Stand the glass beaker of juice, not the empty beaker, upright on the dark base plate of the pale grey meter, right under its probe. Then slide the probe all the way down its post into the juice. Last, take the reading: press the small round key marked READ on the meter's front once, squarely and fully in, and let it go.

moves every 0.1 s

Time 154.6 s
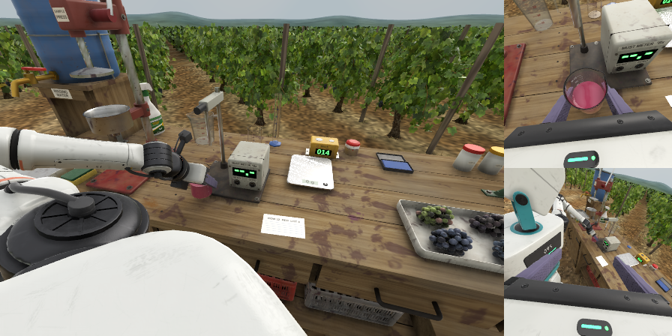C534 R563508247436543564567492573128e603541162 L460610392517574565597500475070e394530307

L507502526
L507502531
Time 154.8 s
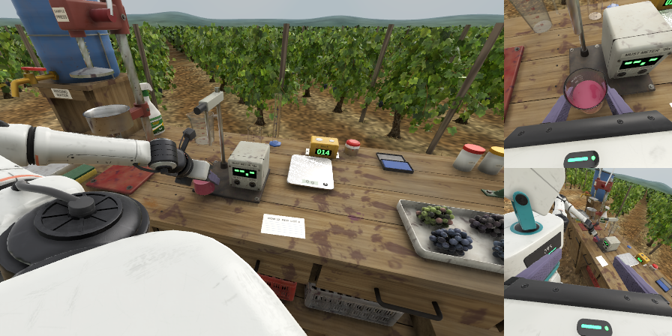C534 R564508247436544564567492573128e603541162 L462611396517575565597500475070e396531311

L507503533
L508503532
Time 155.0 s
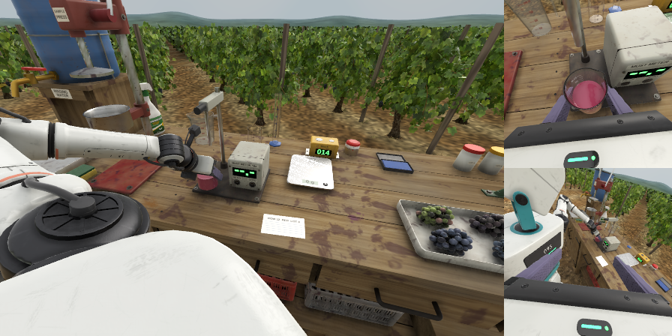C534 R564508247436544564568492573128e603541162 L464612405517575564597500475070e400532317

L507504527
L504505520
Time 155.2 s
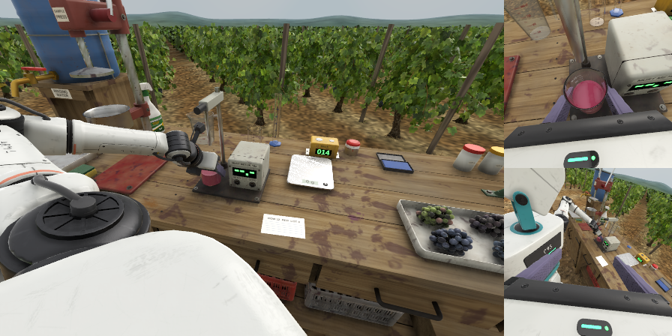C534 R564508247436544564568492573128e603541162 L465613411517575564597500475070e403533322

L502508512
L501510505
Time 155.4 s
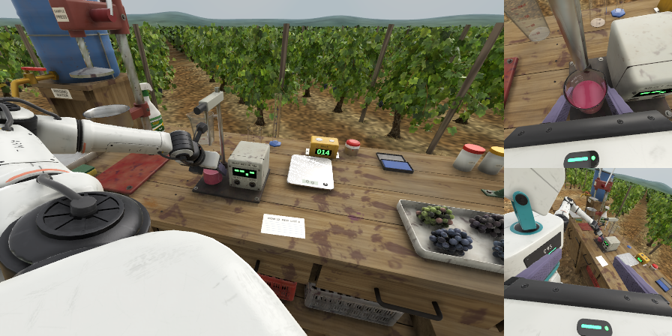C534 R564508247436544564568492573128e603541162 L466615414517575564597500475070e404534324

L501507501
L500503500500500500513
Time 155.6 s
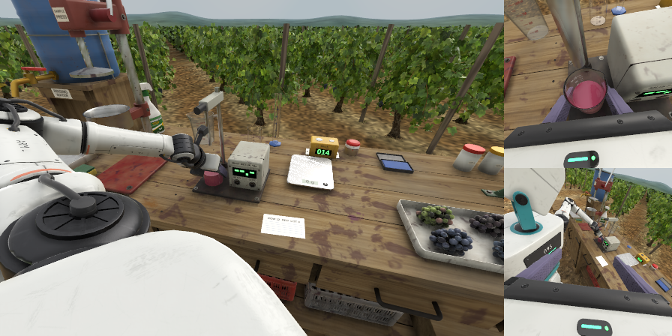C534 R564508247436544564568492573128e603541162 L466617415517574565597500475070e405535325

hold
hold
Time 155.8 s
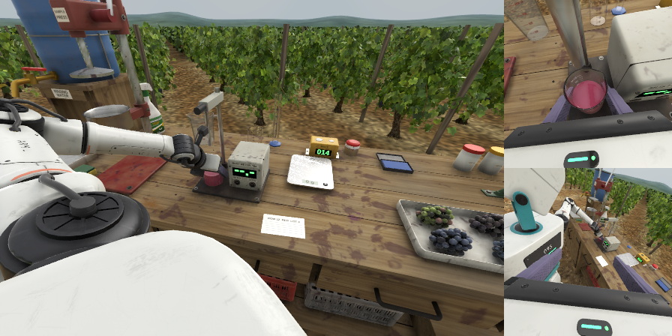C534 R564508247436543564567492573128e603541162 L466617415517574565597500475070e405535325

hold
hold
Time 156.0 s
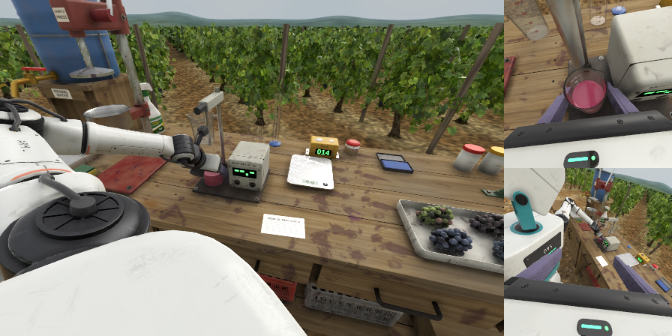C534 R564508247436543564567492573128e603541162 L466617415517574565597500475082e405535325

hold
hold
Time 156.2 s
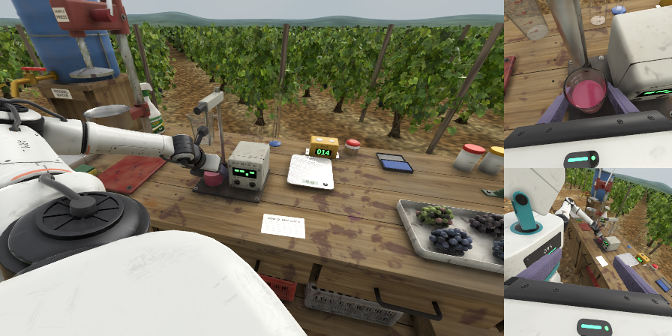C534 R564508247436543564567492573128e603541162 L466617415517574565597500475083e405535325

hold
L498494492
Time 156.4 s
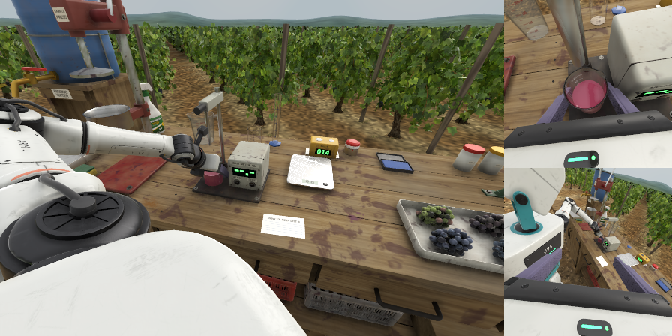C534 R564508247436543564567492573128e603541162 L466617415517574565597500475083e405535325

L496487483
L493481474
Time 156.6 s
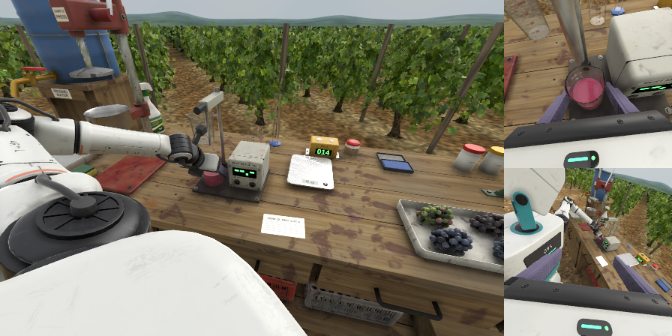C534 R564508247436544564567492573128e603541162 L465615412517574565597500475083e403533322

L492476469
L492473469
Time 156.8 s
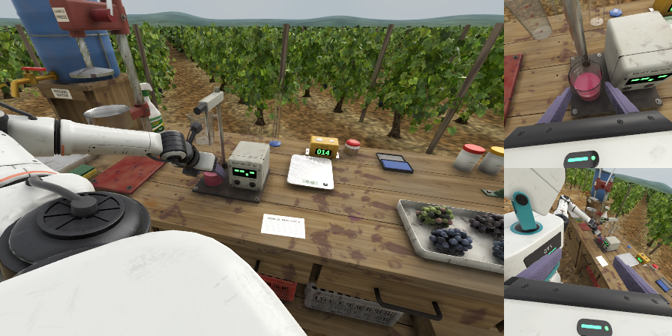C534 R563508247436543564567492573128e603541162 L463609405517574565597500475083e399531316

L494469473
L496461484
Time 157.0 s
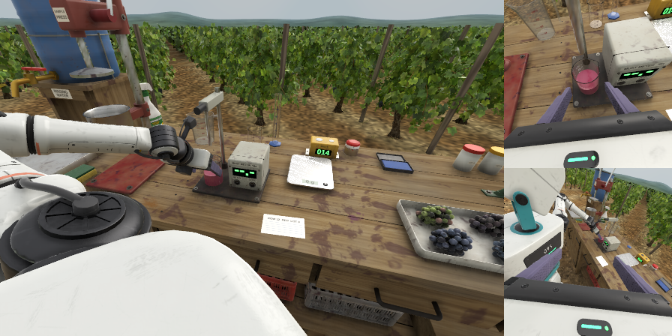C534 R563508247436543564567492573128e603541162 L462602398517574565597500475083e396528309

L498455494e495488483
L501451502
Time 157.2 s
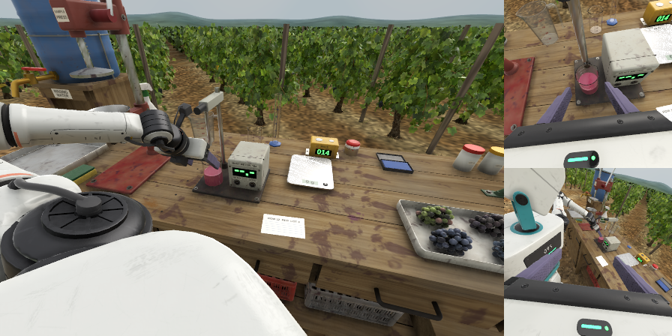C534 R563508247436543564567492573128e603541162 L461592397517574565597500475083e395525305

L502450506499500500481
L502450508
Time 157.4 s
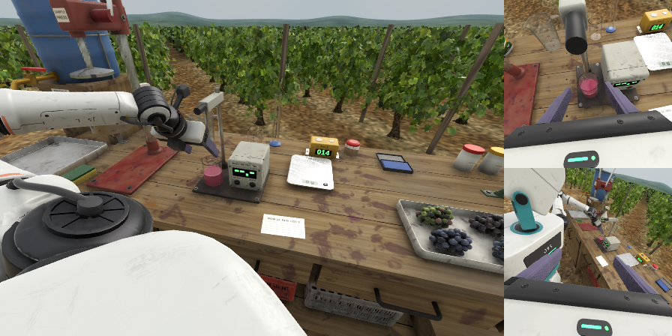C534 R563508247436544564567492573128e603541162 L462584398517575565597500475083e395523304

L503450509499500500500
L503452508
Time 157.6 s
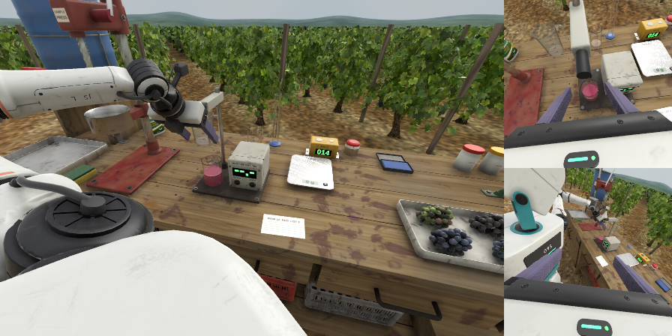C534 R563508247436543564567492573128e603541162 L462570400516575564597500475083e396521306

L503456507499500500500
L501466505499500500500e506497510
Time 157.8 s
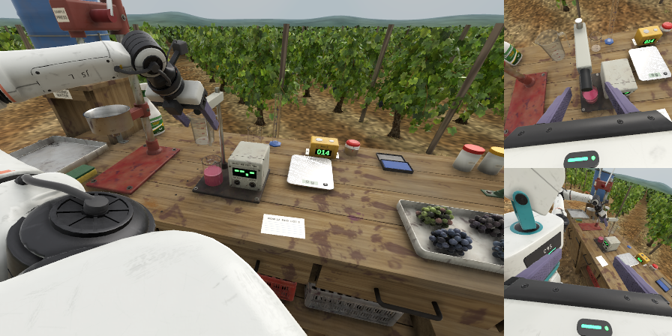C534 R564508247436543564567492573128e603541162 L463560401516576563597500475083e398519308

L501478504e504500508
L500488503500500500500
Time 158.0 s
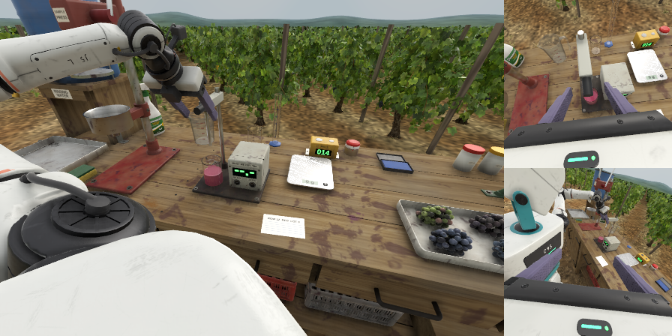C534 R564508247436543564568492573128e603541162 L463556402516577562597500475079e399519309

L500495501500500500460
L500499500500500500460
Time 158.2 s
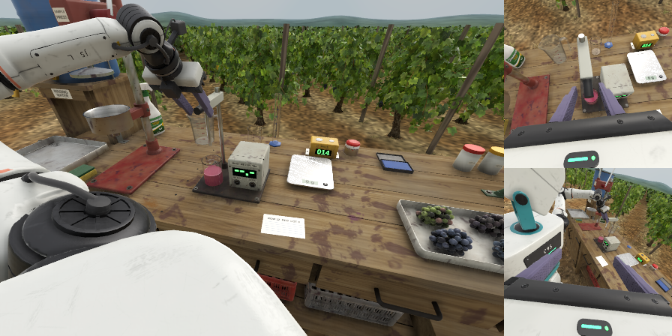C534 R564508247436543564568492573128e603541162 L463554402516577562597500475043e399519310

L500500500500500500460
L500500501500500500476
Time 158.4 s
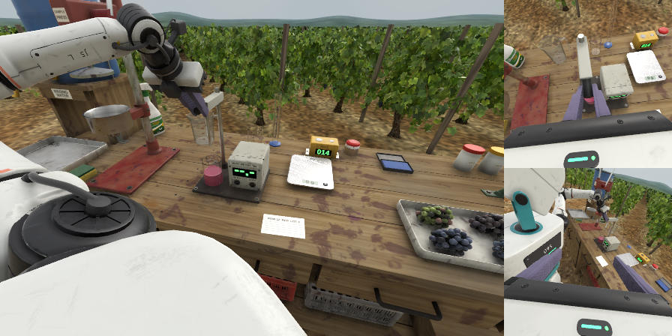C534 R564508247436543564567492573128e603541162 L463553402516577562597500475021e399519310

hold
L499502501
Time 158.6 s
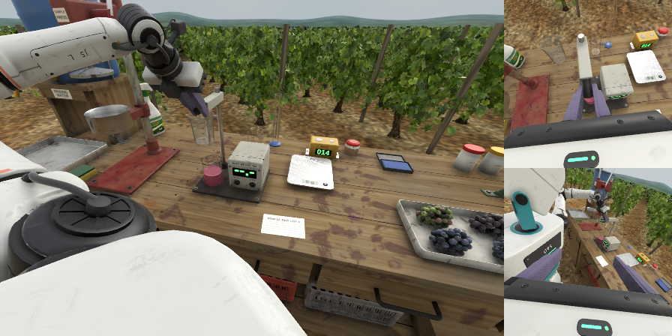C534 R564508247436543564567492573128e603541162 L463553402516577562597500475021e399519310

L500510501
L500521501
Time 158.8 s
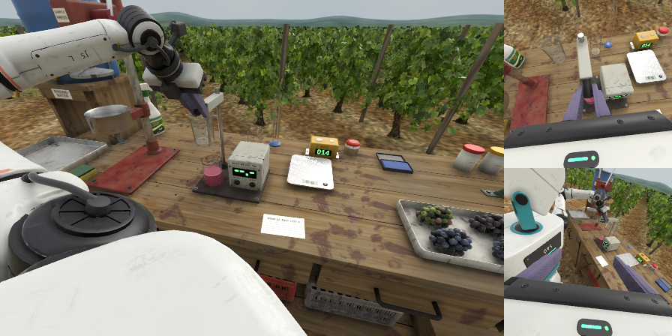C534 R564508247436543564567492573128e603541162 L463555402516577562597500475021e399519310

L500530501
L499535501
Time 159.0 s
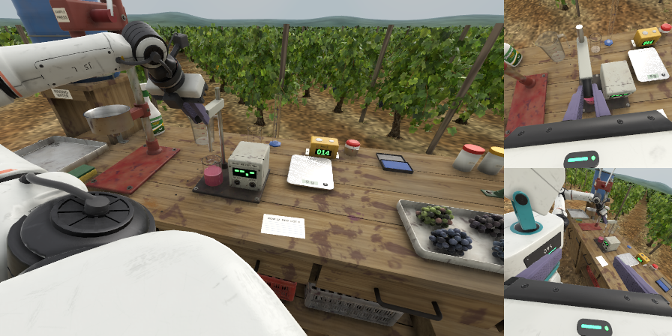C534 R563508247436543564567491573128e603541162 L463559402517577562597500475021e398520309

L499537501
L499537501
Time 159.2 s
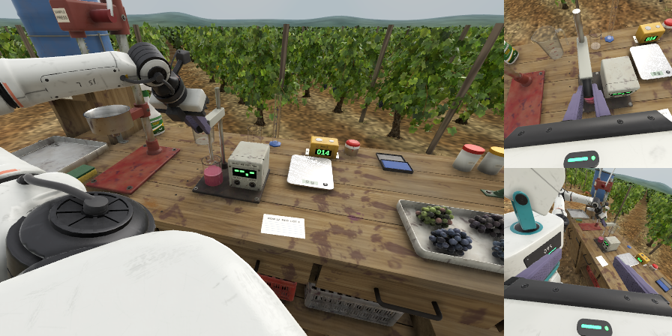C534 R564508247436543564567492573128e603541162 L463569402517576562597500475021e398520308

L500536501
L500535501
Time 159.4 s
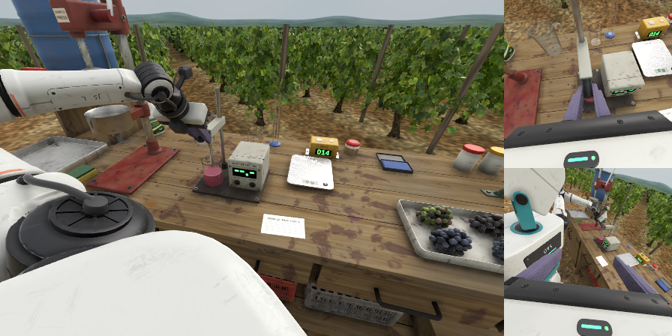C534 R564508247436543564567492573128e603541162 L463577402517576563597500475021e397521309

L500529501
L499522501e501506505
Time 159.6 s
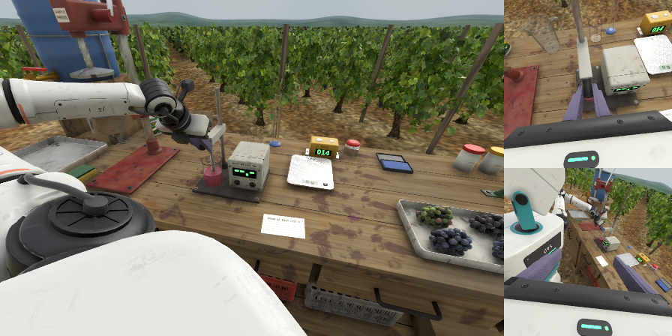C534 R564508247436543564567492573128e603541162 L463584402517576563597500475021e398522309

L499517501
L500515501
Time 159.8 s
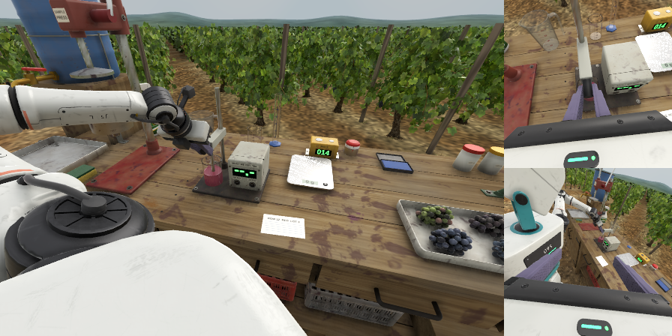C534 R564508247436543564567492573128e603541162 L463586402517576563597500475021e397523310

L500509501
hold
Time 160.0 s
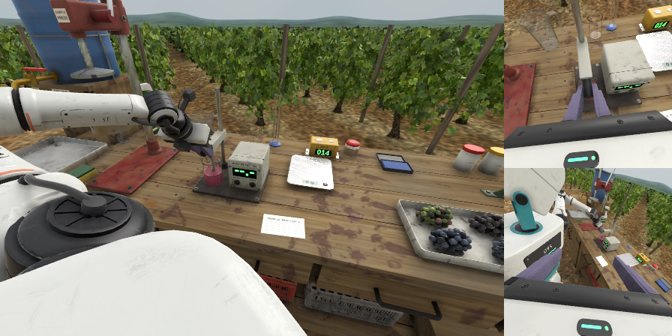C534 R564508247436543564567491573128e603541162 L463588403517576563597500475021e398523310

hold
L500506501499500501521
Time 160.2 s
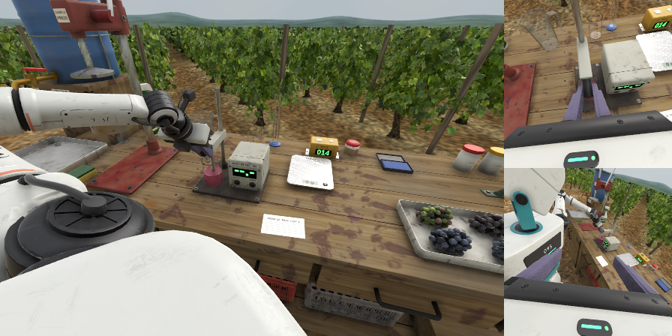C534 R563508247436543564567491573128e603541162 L463588403517576563597500475021e398523310

hold
hold
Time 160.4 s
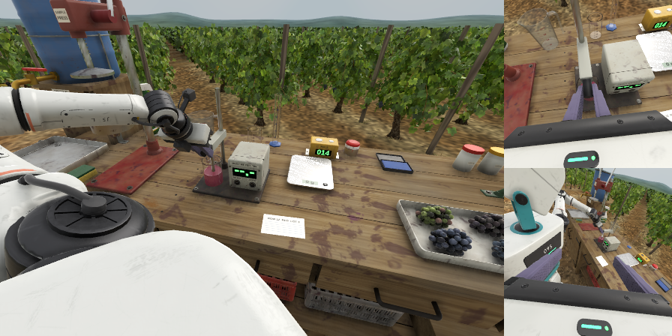C534 R564508247436543564567491573128e603541162 L463588403517576563597500475021e398523310

hold
hold
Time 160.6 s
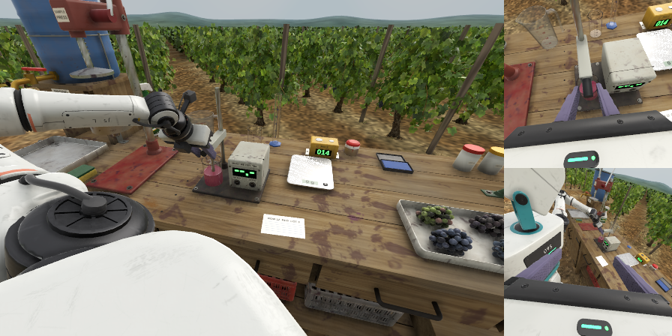C534 R564508247436544564568492573128e603541162 L463590402516577562597500475042e398523310

hold
L499498498
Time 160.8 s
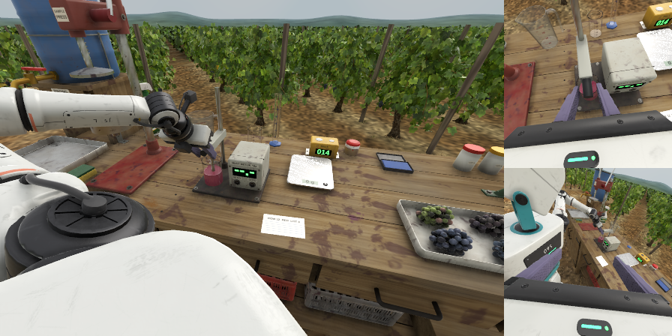C534 R564508247436543564567492573128e603541162 L463589402516577562597500475042e398523311

L497499490
L495498481
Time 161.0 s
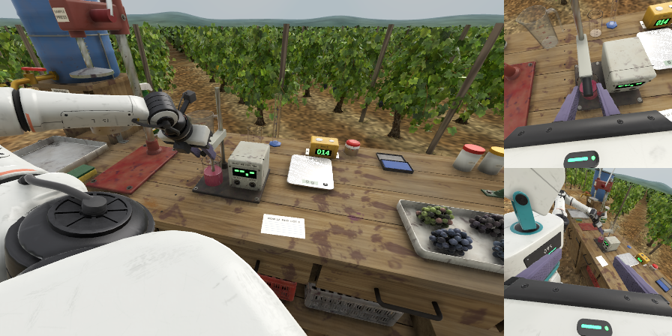C534 R564508247436544564567492573128e603541162 L462589401516577562597500475042e397523309

L494497472
L495501468
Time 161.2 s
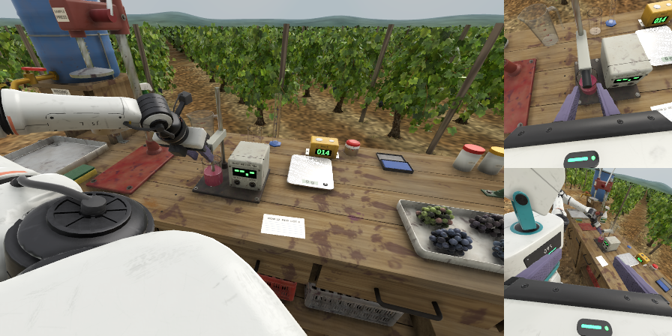C534 R564508247436544564567492573128e603541162 L461589395516576562597500475042e395522304

L508514476501500500500
L522528488502500499460
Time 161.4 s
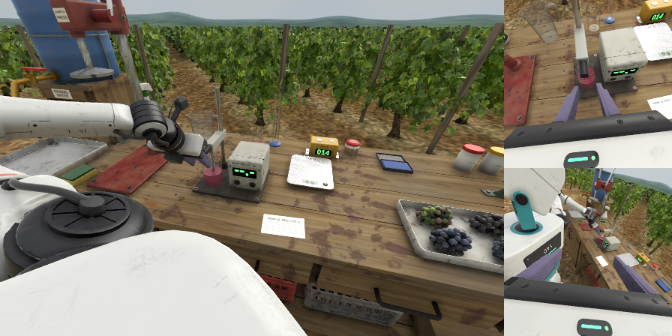C534 R564508247436543564567492573128e603541162 L461590390516576563597500475042e394522301

L529537494502500499460
L531538496503500499460
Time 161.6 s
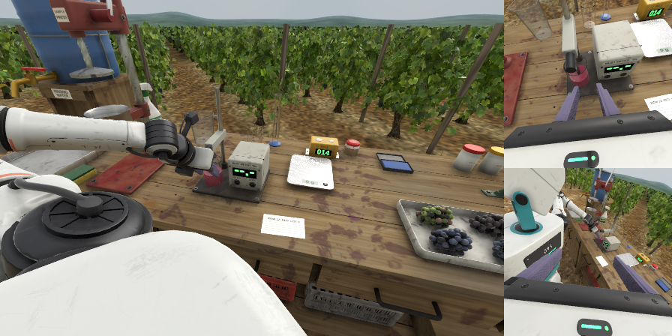C534 R564508247436544564567492573128e603541162 L468599387517575564597500475042e396526307

L532537496504500499500
L531535496505500499473
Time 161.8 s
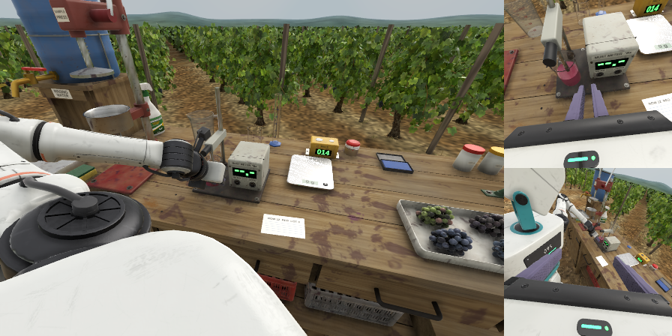C534 R564508247436544564567492573128e603541162 L474605387517573566597500475017e399531316

L526528502504500499500
L520520508502500499500
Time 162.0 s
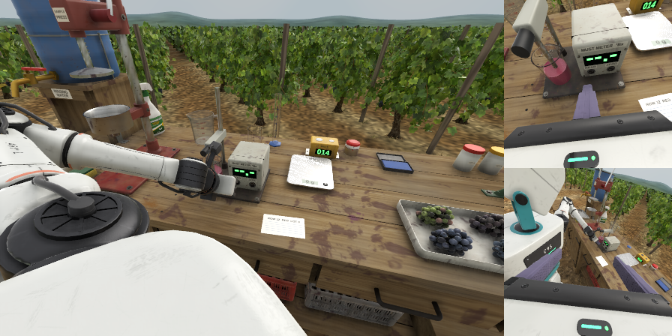C534 R564508247436544564568492573128e603541162 L480613386518571568597500475000e403535323

L513511516501500499500
L508504520
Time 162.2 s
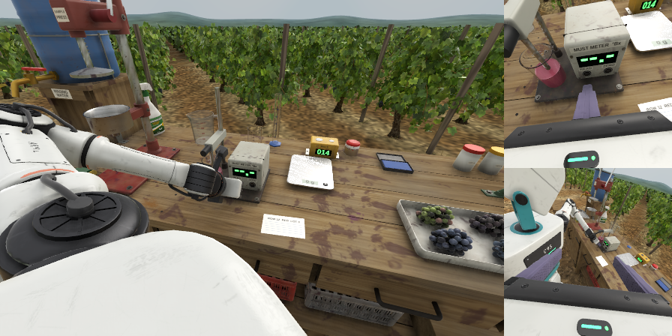C534 R564508247436544564568492573128e603541162 L485617390518569570597500475000e407537328

L505500518
L504499514
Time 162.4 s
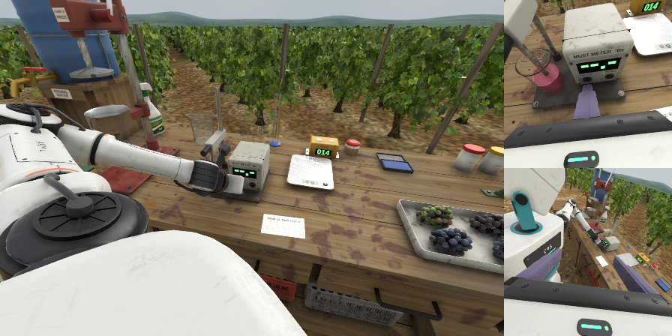C534 R564508247436544564568492573128e603541162 L486617394518570570597500475000e408537329

L503500511
L502500509
